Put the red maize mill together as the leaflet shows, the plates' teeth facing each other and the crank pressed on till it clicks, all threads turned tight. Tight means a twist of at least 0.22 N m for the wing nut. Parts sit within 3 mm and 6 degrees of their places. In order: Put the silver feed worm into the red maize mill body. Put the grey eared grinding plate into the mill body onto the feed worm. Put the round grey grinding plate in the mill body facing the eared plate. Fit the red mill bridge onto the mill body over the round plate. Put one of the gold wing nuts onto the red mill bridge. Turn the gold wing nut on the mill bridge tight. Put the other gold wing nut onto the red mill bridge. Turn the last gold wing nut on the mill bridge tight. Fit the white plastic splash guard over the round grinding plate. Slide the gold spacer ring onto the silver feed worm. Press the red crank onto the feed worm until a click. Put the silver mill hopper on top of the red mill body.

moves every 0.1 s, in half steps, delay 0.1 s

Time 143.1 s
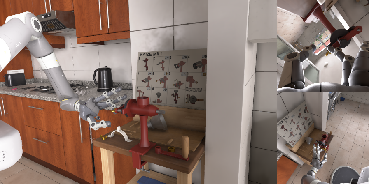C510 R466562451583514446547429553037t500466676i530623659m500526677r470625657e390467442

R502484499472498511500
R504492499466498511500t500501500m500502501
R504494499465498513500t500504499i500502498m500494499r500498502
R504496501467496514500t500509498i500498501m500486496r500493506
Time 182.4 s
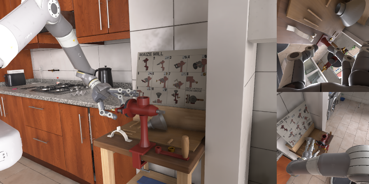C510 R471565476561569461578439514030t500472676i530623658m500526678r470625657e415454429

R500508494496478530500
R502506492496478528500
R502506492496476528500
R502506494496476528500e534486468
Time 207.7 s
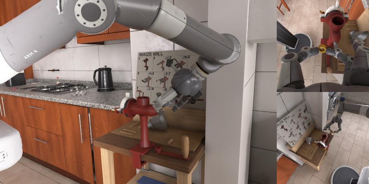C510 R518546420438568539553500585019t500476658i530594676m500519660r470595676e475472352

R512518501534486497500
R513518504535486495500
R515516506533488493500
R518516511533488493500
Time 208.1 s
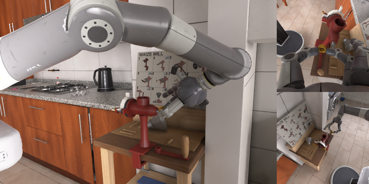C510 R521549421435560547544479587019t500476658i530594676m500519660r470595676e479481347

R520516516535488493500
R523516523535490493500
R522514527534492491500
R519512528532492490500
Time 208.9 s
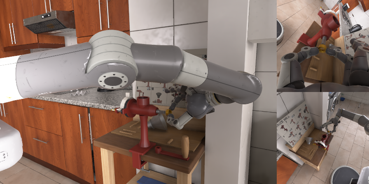C510 R528555431434543561527437573019t500476658i530594676m500519660r470594676e485501350

R497498503t500505497i500499501m500494497r500499501
hold
hold
hold
R500502500502496507500
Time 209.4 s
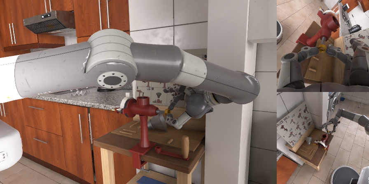C510 R527555431434543561527437573019t500476658i530594677m500519660r470594677e485501350

R499504498505492514500
R500508500505490514500i500501499m500493497r500501499
R500504500503490513500t500506496m500491496
R498502501503492511500t500507496m500490496
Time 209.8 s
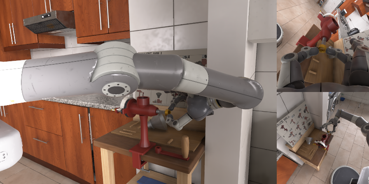C510 R527555431428536559528437572019t500476658i530594677m500519660r470594677e487508356

R498502501502494509500t500508496m500489495
Rt500507496m500490496
R498500501m500491496
Rt500505497i500499501m500494497r500499500
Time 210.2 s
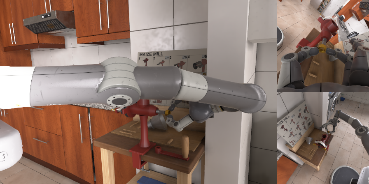C510 R527555431424531557529438573019t500476658i530594676m500519660r470594676e487515363

hold
hold
R499500502499500502500r500501500
R498500501
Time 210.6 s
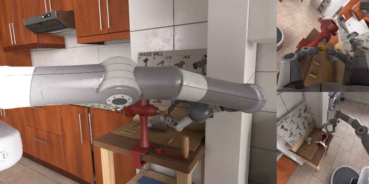C510 R527555431423531557529438573020t500476658i530594677m500519660r470593676e487515363

R495500503499500502500
R493498502
R492500506
R492500506
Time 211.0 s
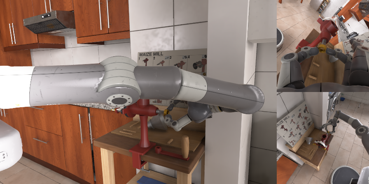C510 R526555432423530556530439573020t500476658i530594677m500519660r470595676e487515363

R490498506
R490498506
R492500506
hold
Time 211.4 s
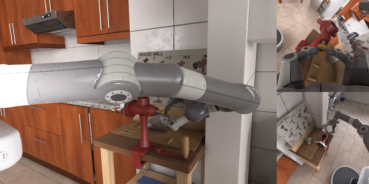C510 R524555433423530556530439573020t500476658i530594677m500519660r470595676e487512360

R498500499
hold
hold
hold
R495500505
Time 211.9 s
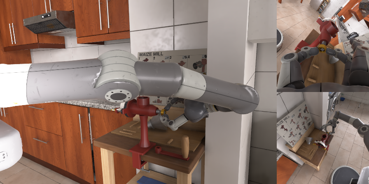C510 R523555433423530556530439573020t500476658i530594677m500519660r470595676e487511359

R487500509
R485500510
R484500512
R485500510
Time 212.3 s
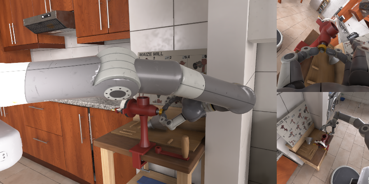C510 R521555435423530556530439573020t500476658i530594677m500519660r470595676e487509358

R488500507
R493500504
R495500503
hold
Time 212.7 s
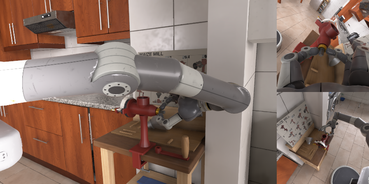C510 R518555437423530556530439573020t500476658i530594677m500519660r470595676e486507356

hold
Rt500504498i500501500m500495498
Rt500501499i500501500m500498499
R500500500t500499500i500499500m500501500
Rt500498500i500499500m500502500
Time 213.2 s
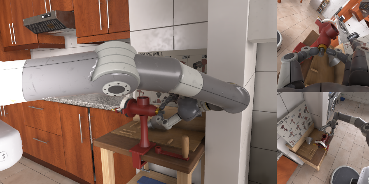C510 R518555437423530556530439573020t500476658i530594677m500519660r470595676e486507355

Rt500496500m500504500
Rt500495500m500505500
Rt500493500i500515492m500509500r500514492
Rt500495500i500520489r500517491
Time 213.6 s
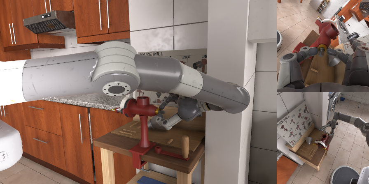C510 R518555437423530556530439573026t500473658i530593677m500522660r470595676e486507356

Ri500521488r500517490
Ri500518488r500515490
Ri500513490r500513490
Rr500511492
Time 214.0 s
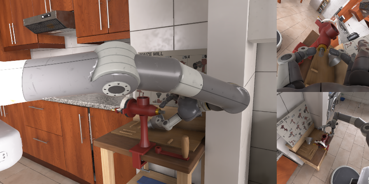C510 R518555437423530556530439573037t500469658i530613666m500529660r470611667e486507356

Rt500498500m500502500r500507494
R503500497i500504496
R510500494t500497500i500504496m500503500
R517500490t500498500r500504496
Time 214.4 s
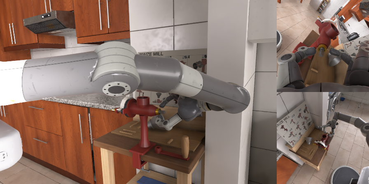C510 R518555436423530556530439573040t500467658i530621660m500531660r470622659e486507356

R523500486i500504496r500505496
R531500479500498500500i500503497
R534500476r500505496
R527496476r500501498
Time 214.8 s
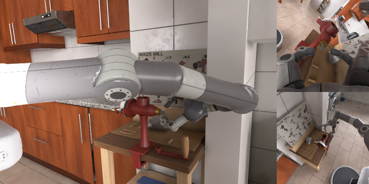C510 R524555433423530556529438573044t500466658i530621660m500533660r470623658e487512360

R518490474
R512486470500502500500i500503497r500501499
R505482466r500505496
R497474460499498502500r500505496
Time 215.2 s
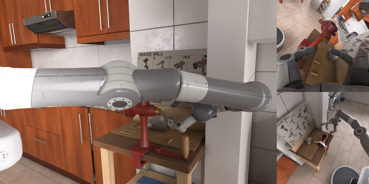C510 R529554428423530557530438573044t500465658i530621661m500533660r470621660e487517365

R491468456i500503497e499488437
R492476469e500498446
Ri500503497e497502466
Ri500506494
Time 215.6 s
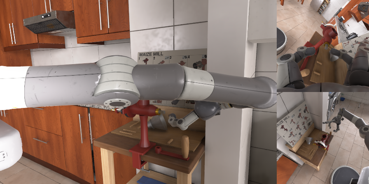C510 R528548419423530556530439573044t500465658i530619662m500533660r470624658e487514354

hold
Ri500507494
hold
Rt500499501i500504497r500501499
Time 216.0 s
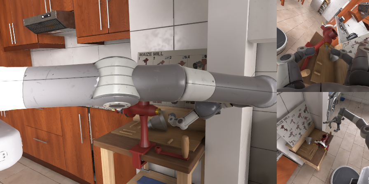C510 R528548419423530556530439573044t500465658i530619662m500533660r470624658e487514353

Rt500491510i500495504m500509509r500495504
Rt500472519i500484512m500529518r500484512
Rt500454519i500473517m500544518r500474517
Rt500456511i500473515m500547509r500479512
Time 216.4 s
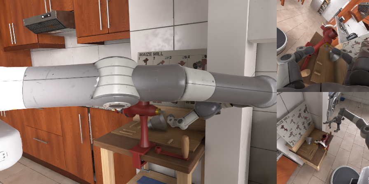C510 R528548419423530556530439573063t500457667i530618663m500543670r470616664e487514353

Rm500530501r500489505
Rt500481497m500515498r500499500
Rr500503497
Rr500505496
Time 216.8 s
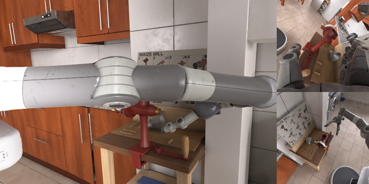C510 R528548419423530556530439573152t500413678i530592677m500589679r470590680e487514353

Rt500498499r500506496
Rr500506496e499494504
Rr500506496e501488511
Rr500506496
